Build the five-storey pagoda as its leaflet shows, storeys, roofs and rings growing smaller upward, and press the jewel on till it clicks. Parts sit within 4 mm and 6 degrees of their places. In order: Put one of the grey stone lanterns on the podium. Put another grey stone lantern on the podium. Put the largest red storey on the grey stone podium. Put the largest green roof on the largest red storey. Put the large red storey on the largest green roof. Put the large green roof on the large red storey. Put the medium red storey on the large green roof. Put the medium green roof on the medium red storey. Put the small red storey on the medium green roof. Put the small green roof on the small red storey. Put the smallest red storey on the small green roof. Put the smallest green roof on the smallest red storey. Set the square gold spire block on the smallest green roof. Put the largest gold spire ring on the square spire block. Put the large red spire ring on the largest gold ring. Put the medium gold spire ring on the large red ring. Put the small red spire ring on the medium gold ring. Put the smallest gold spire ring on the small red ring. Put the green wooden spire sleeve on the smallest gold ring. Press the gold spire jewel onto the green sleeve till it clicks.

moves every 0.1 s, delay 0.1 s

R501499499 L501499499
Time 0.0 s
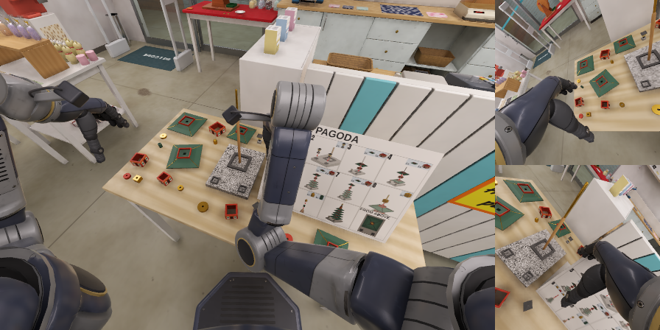C551 R513585340500600500501500600096t515488623i521606624m504606625r487607622l472604602e506601280 L416570332500600500499500400096t515512623i521394624m504394625r487393622l472396602e384582276

Lm500502500
Li498500500m500519499r500511501l500502501
R501500499 Li496500500m500544485r500542494l502524507
Li495500500m501556462r502564467l506554496
Lm502543456r503553448l507562468
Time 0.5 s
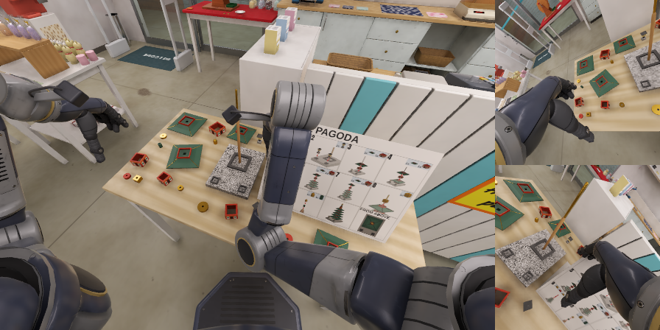C551 R513585340500600500501500600096t515488623i521606624m504606625r487607622l472604602e506601280 L416570332500600500499500400081t515512623i518394624m504437611r488435615l474421609e384582276

Li498500500m502519467r502525453l504539454
Lm501504486r501504475l501512464
Lm501501494l501500483
Lm500500496r500499497l501500495
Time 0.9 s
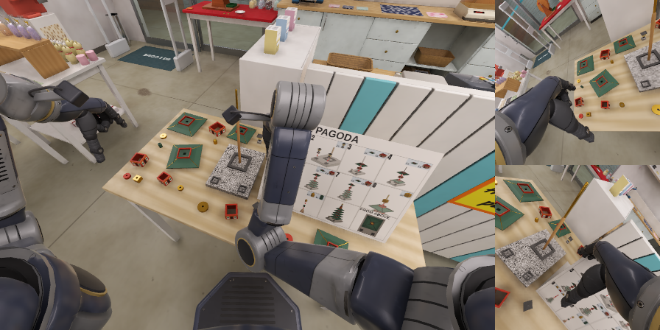C551 R513585340500600500501500600096t515488623i521606624m504606625r487607622l472604602e506601280 L416570332500600500499500400072t515512623i516395624m506456578r490460568l478461563e384582276

Rm500498500 Ll501500497
Ri498500500m500481499r500489501l500498501 Lr500500499l500500498
Ri496500500m500456485r500458494l502476507
Ri495500500m502444462r502436467l506446496
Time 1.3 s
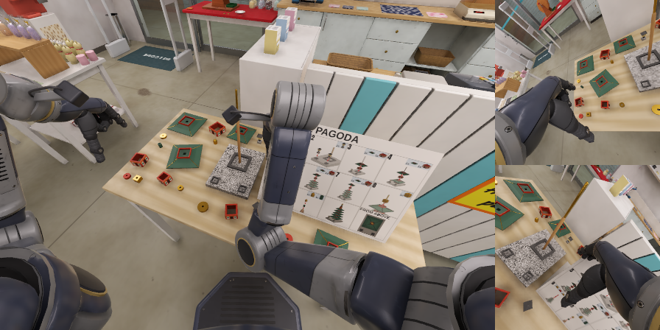C551 R513585340500600500501500600092t515488623i519606624m504586623r487592623l472599605e506601280 L416570332500600500499500400072t515512623i516395624m506456575r490460566l479461560e384582276

Rm502457456r503448447l507438468
Ri498500500m502481467r502476454l504461454
Rr501496475l502487462
Rm500499494r500500493l500501484
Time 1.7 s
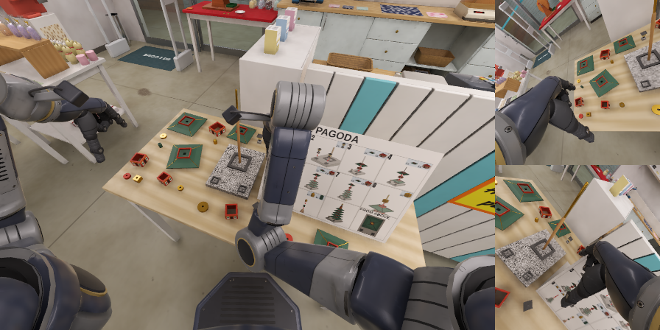C551 R513585340500600500501500600071t515488623i516605624m506544579r490540570l478539566e506601280 L416570332500600500499500400072t515512623i516395624m506456575r490460566l479461560e384582276

Rm500500496l501500495
R501498500r500500498
R499494503502499501500l500500498
R495486509505498502500l500500499e502494510
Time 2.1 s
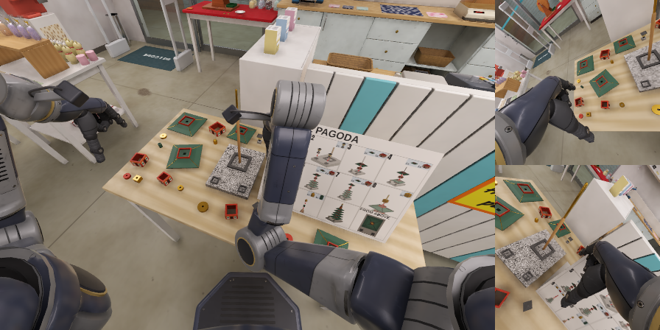C551 R512584341500600501500499600072t515488623i516605624m506544575r490540567l479539561e506600281 L416570332500600500499500400072t515512623i516395624m506456575r490460566l479461560e384582276

R492476516507497504500l500500499e505491518
R491466521510496505500e507485524
R490457525513494505500e511481529
R490448527515494504500e515477534
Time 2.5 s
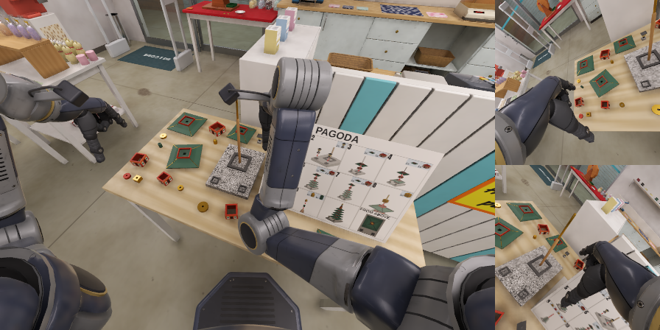C551 R508570351493599515494485599072t515488623i516605624m506544575r490540566l478539560e509594291 L416570332500600500499500400072t515512623i516395624m506456575r490460566l479461560e384582276

R492442526516494503500e521473537
R494438525516493502500e528469538
R497437523516493501500e535466538
R501439520515494499500e543464536
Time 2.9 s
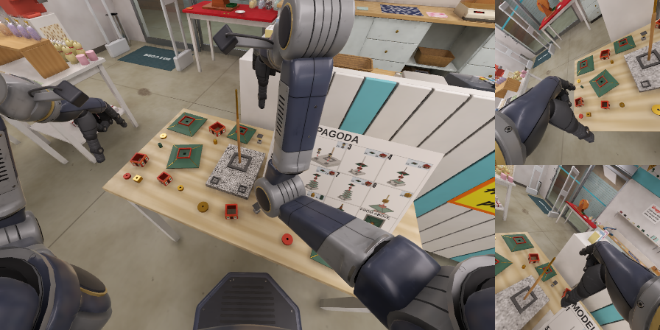C551 R504543363489592536486462591072t515488623i516605624m506544575r490540566l478539560e521580308 L416570332500600500499500400072t515512623i516395624m506456575r490460566l479461560e384582276

R505444517513496496500e547462531
R509452516510497495500e552459525
R513461515507499494500e555460518
R520471515504501493500e557460511
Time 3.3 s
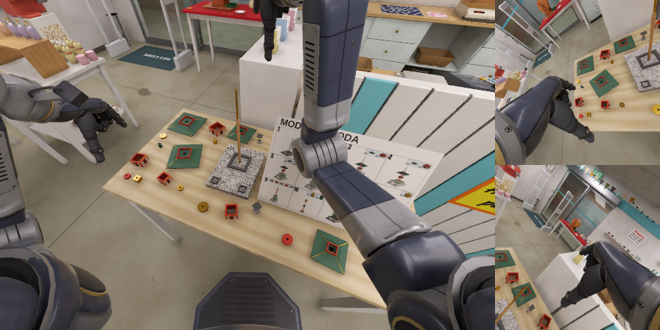C551 R508522371495587549478451584072t515488623i516605624m506544575r490540566l478539560e542562319 L416571332500600500499500400072t515512623i516395624m506456575r490460566l479461560e384583275

R525479515501503493500e555460505
R530486515499505495500e551462498
R533490513497507496500e548465492
R534495511497508497500e542471489
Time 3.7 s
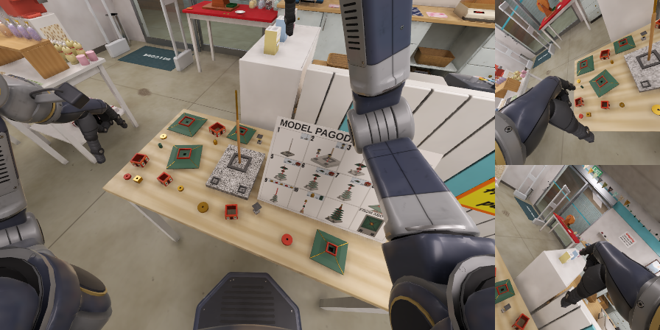C551 R520516378507588548480454587072t515488623i516605624m506544575r490540566l478539560e565546319 L416571332500600500499500400072t515512623i516395624m506456575r490460566l479461560e384583275

R533497509497508498500e533476488
R528496507497507499500e524478489
R523498504497505499500e517485491
R516499502499503500500e513490493
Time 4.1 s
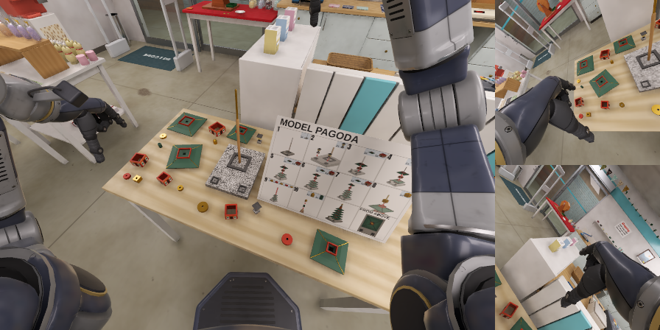C551 R531514382514589543488459590072t515488623i516605624m506544575r490540566l478539560e575537315 L416570332500600500499500400072t515512623i516395624m506456575r490460566l479461560e384582275

R508499500500502500500
hold
R500500499
hold
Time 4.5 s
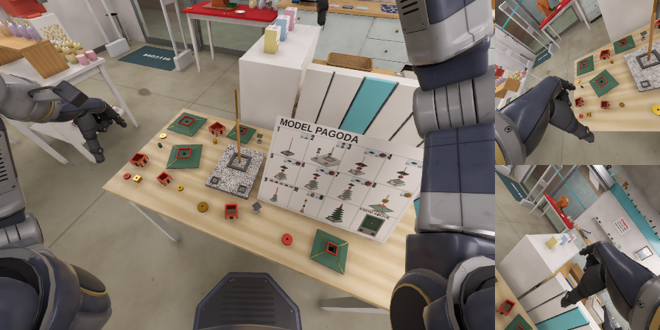C551 R534514382515590542490459591072t515488623i516605624m506544575r490540566l478539560e578534313 L416570332500600500499500400072t515512623i516395624m506456575r490460566l479461560e384582276

hold
hold
R501499498
R502499497
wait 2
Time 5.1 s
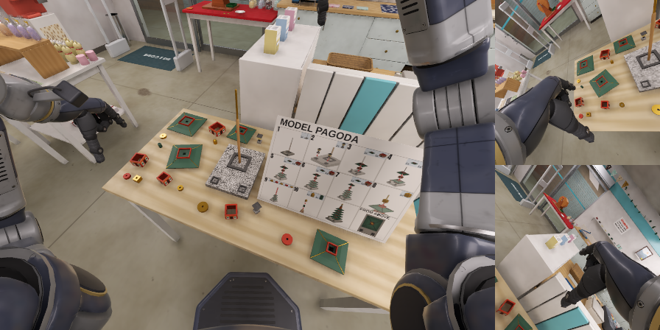C551 R535514382515590542490459591072t515488623i516605624m506544575r490540566l478539560e579535313 L416570332500600500499500400072t515512623i516395624m506456575r490460566l479461560e384582276

hold
L502495499t500492501i500508501
L505492499t500488501i500511501e496489502
L512497500500502499500t500487501i500512501e495490498
L518507502500503498500t500487500i500513500e496496495
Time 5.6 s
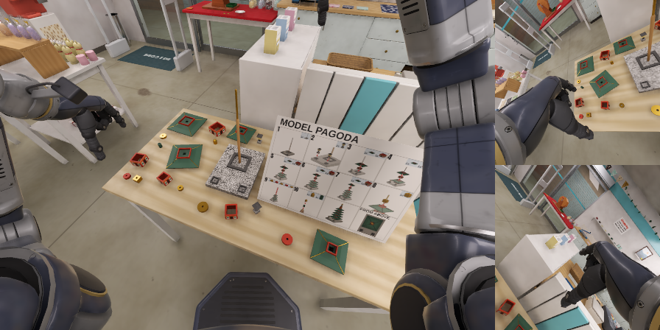C551 R535514382515590542490459591072t515488623i516605624m506544575r490540566l478539560e579535313 L417569332500600500498500400058t515503624i516404625m506456575r490460566l479461560e382579275

L526517503500505497500t500487500i500513500e495500490
L532524503500508496500t500495500i500506500m500500499r500500499e493500485
L537528502500510494500t500483499i500516499m500500497r500499498l500499498e495502485
L539530500499512493500t500498500i500503500m500501500r500499500l501500500e503512494
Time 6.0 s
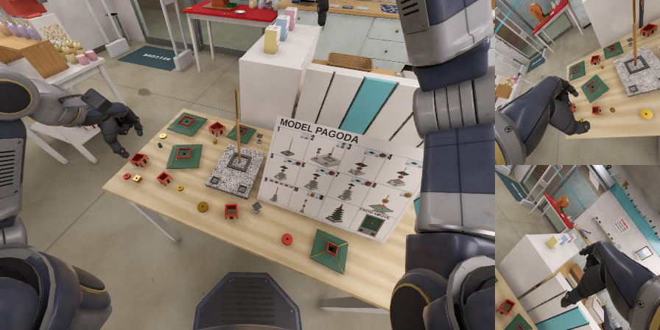C551 R535514382515590542490459591072t515488623i516605624m506544575r490540566l478539560e579535313 L429577334505600499488499401040t515491624i516416625m506456574r490460566l479461560e380579270

L541529498499513492500t501486499i501515499m500500499r500500499l501500499e511523501
L543528497499514491500t500504500i500495500m500500501r500500501l500500501e515528503
L543525495498515491500i499495500
L543523492497515492500m500500501r500500501l500500501
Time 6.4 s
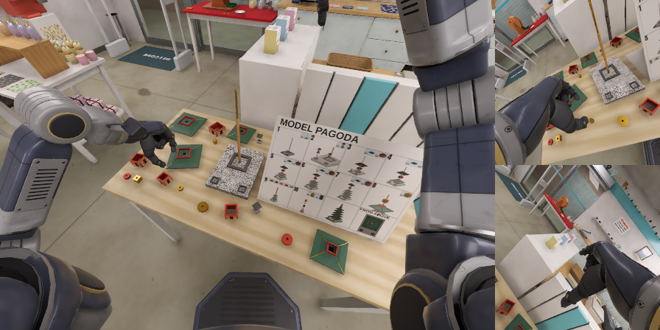C551 R535514382515590542490459591072t515488623i516605624m506544575r490540566l478539560e579535313 L448590334516599494468500405027t516483624i516425625m506456573r490460565l479461559e386589271

L543522490497515492500
L543521489496515492500e522525507
L544520488496515492500e522522508
L545520488496515492500e520517508
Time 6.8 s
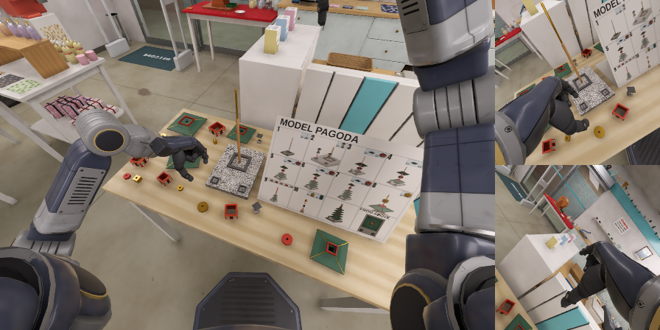C551 R535514382515590542490459591072t515488623i516605624m506544575r490540566l478539560e579534313 L467600329525595484447499415035t515488624i515419625m506456574r490460566l479461560e395599275

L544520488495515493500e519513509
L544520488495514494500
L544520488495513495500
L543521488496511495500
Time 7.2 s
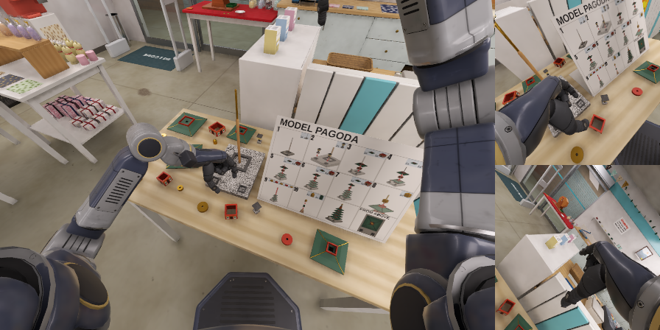C551 R534514382515590542490459591072t515488623i516605624m506544575r490540566l478539560e579535313 L487609324529591470430500429035t515488624i515419625m506456574r490460566l479461560e403605280

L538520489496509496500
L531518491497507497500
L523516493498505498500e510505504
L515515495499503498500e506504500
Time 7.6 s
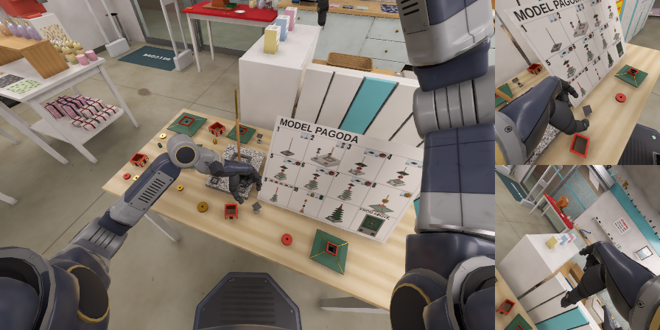C551 R535514382515590542490459591072t515488623i516605624m506544575r490540566l478539560e578535313 L502617319529587461421499439035t515488624i515419625m506456574r490460566l479461560e410608283

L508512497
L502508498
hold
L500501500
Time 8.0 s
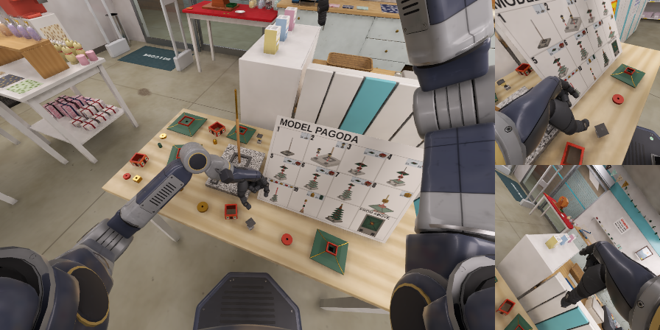C551 R535514382515590542490459591072t515488623i516605624m506544575r490540566l478539560e578535313 L505622318530587460420500441035t515488624i515419625m506456574r490460566l479461560e412609281

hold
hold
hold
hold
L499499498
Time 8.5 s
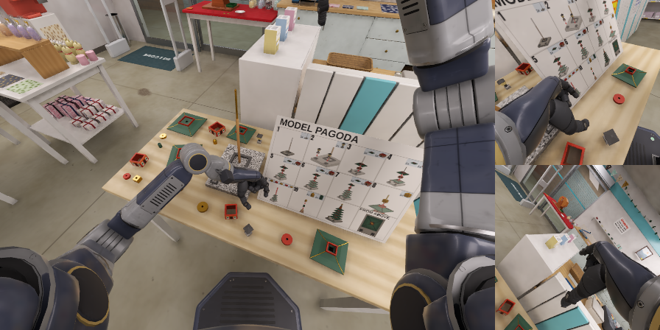C551 R535514382515590542490459591072t515488623i516605624m506544575r490540566l478539560e578535313 L506622319530587460420500440035t515488624i515419625m506456574r490460566l479461560e412609281

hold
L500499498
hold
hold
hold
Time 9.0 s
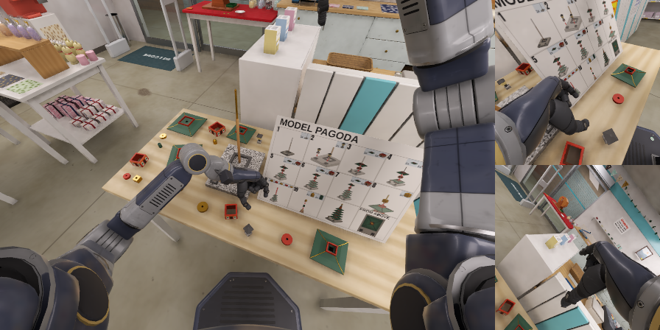C551 R535514382515590542490459591072t515488623i516605624m506544575r490540566l478539560e578535313 L505622318530587460420500440035t515488624i515419625m506456574r490460566l479461560e412609281

L499493499
L499488497
L496491492
L493497485500499500500
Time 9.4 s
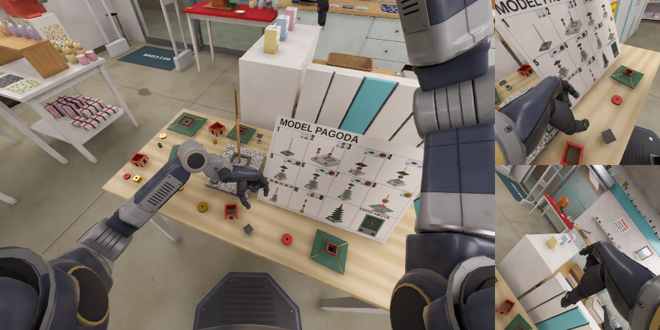C551 R535514382515590542490459591072t515488623i516605624m506544575r490540566l478539560e578535313 L505619317530587460420500440035t515488624i515419625m506456574r490460566l479461560e411609281

L492501476500498500500
L492502470500498500500
L490498469500498500500e496510472
L490495472500498500500e495506475
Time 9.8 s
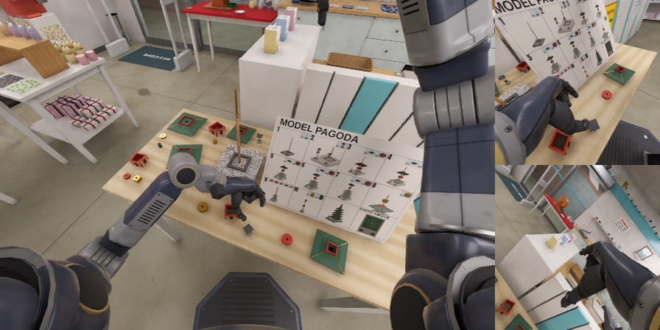C551 R535514382515590542490459591072t515488623i516605624m506544575r490540566l478539560e578535313 L501619305532586461422501438035t515488624i515419625m506456574r490460566l479461560e410614269

L491500479
L494506487
L498508494
L500507498
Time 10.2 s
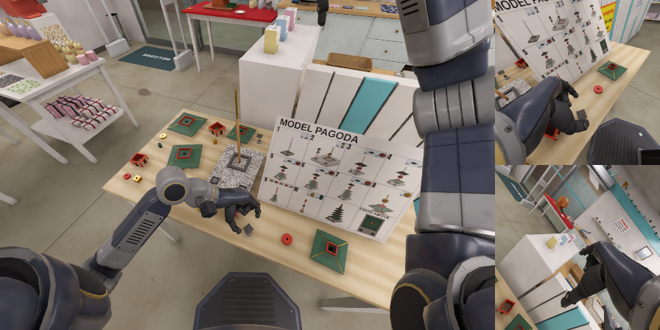C551 R535514382515590542490459591072t515488623i516605624m506544575r490540566l478539560e578535313 L498621299532587461422501437035t515488624i515419625m506456574r490460566l479461560e409616261

L500504499
hold
L500500499
hold
L500501499t500495500i500504500
L500506499500499500500t500494500i500505500
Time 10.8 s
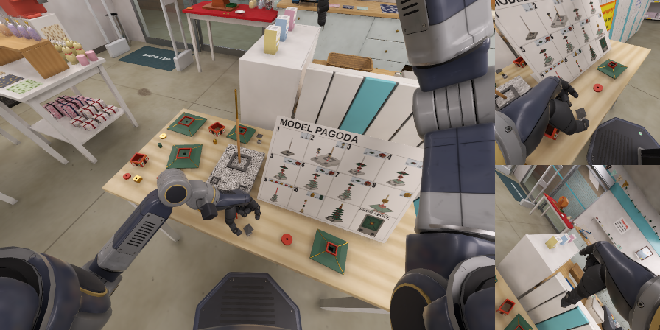C551 R535514382515590542490459591072t515488623i516605624m506544575r490540566l478539560e578535313 L498622299532587461422500437035t515488624i515419625m506456574r490460566l479461560e410617260

L501512499i500505500
L501517500t500499500i500501500
L500519499t500492499i501509499m500500499r500500499l500500499
L500517499t500498500i500502500m500500501r499500500l501500500
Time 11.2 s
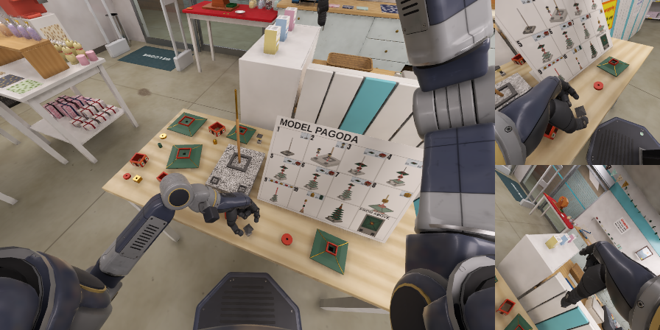C551 R535514382515590542490459591072t515488623i516605624m506544575r490540566l478539560e578535313 L499628300532586461423500436028t515482624i515423625m506456574r490460566l479461560e411618255

L500513499t500491499i501509499m500500499r500500499l500500499
L500509499t500502501i500498501m500500501r500500501l500500501
L500506499
hold
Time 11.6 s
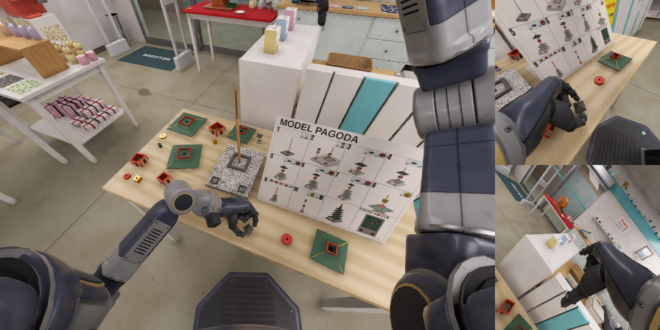C551 R535514382515590542490459591072t515488623i516605624m506544575r490540566l478539560e578535313 L499633299532586461423500436020t515477624i516429625m506457574r490460566l479461560e410618252

hold
hold
Lt500494500i500505500l500500499
hold
Lt500494500i500506500
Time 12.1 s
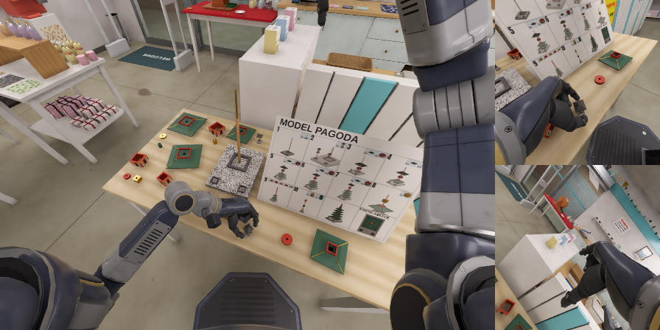C551 R535514382515590542490459591072t515488623i516605624m506544575r490540566l478539560e578535313 L499634299532586461423500436018t515476625i516430626m506456575r490460567l478461560e410618252

Lt500495500i500506500
Lt500495500i500506500
Lt500495500i500506500
Lt500495500i500506500
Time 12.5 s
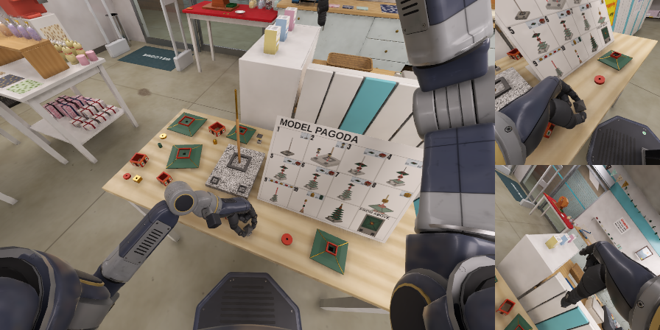C551 R535514382515590542490459591072t515488623i516605624m506544575r490540566l478539560e578535313 L499634299532586461423500436009t515470625i516436626m506456575r490460567l478461559e410618252

Lt500495500i500506500
Lt499495500i500506500
Lt500497499i501504499r500500499
Lt500492497i501509497m500500498r500500498l501500499
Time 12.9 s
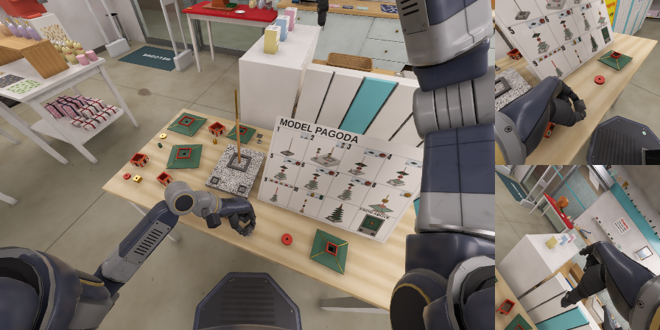C551 R535514382515590542490459591072t515488623i516605624m506544575r490540566l478539560e578535313 L499633299532586461423500436005t515468625i515440627m506456575r490460566l478461559e410618252

Lt501486495i502513495m500500497r500500497l501500497
L500498499t501484495i502515495r500500497
L499494499t502484495i503515495m500500497r500500497
L499488501m500500497r500500497l501499498
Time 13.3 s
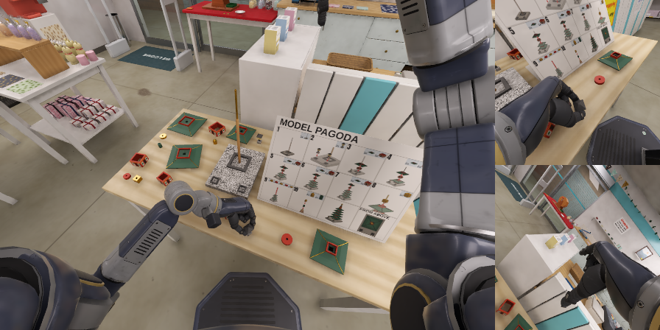C551 R535514382515590542490459591072t515488623i516605624m506544575r490540566l478539560e578535313 L498633299532586461423500436003t515467624i516441626m506456572r490460563l479461557e410618252

L499482505500498500500m500500497r500500497l501499498
L498483512500495500500m500500497r500500497l500499498
L496490523500491500500
L495495531500488500500m500500497r500499497l500500498
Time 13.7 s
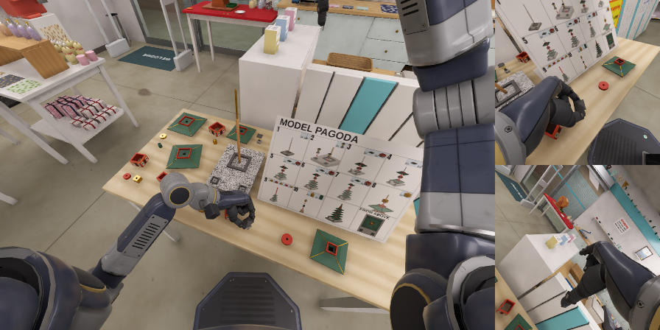C551 R535514382515590542490459591072t515488623i516605624m506544575r490540566l478539560e578535313 L497626306535586464428500431003t515467624i517441626m506456568r490460560l479460554e411618258

L495498535500484500500
L496496536500482500500m500500497r500499498l500499498
L496492535500482500500
L494491533501484500500t503485495m500500497r500499498l500499499
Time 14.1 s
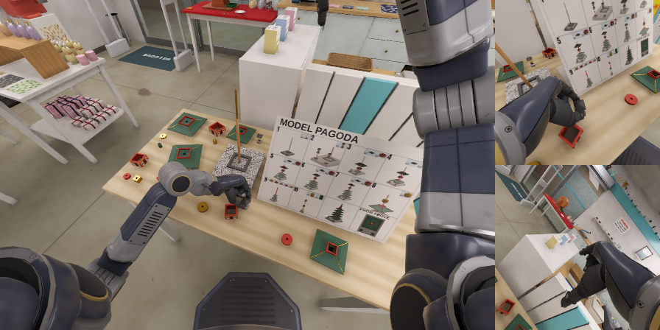C551 R535514382515590542490459591072t515488623i516605624m506544575r490540566l478539560e578535313 L496624322543586473447499415003t515467624i517441626m506456565r490459558l478459552e413618263

L493492531501485500500
L493495527500488500500
L494498523500491500500m500499499r499498499l500500499e496494512
L495502516501494500500
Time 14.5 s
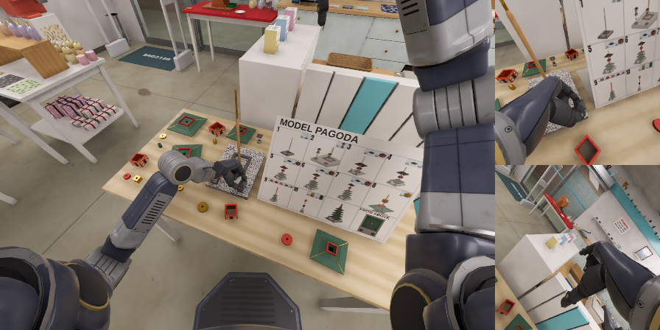C551 R535514382515590542490459591072t515488623i516605624m506544575r490540566l478539560e578535313 L493622335547586481464499407003t516467624i517441626m506456563r490458556l478459551e412615269

L497505507
R500499498 L499505501
hold
hold
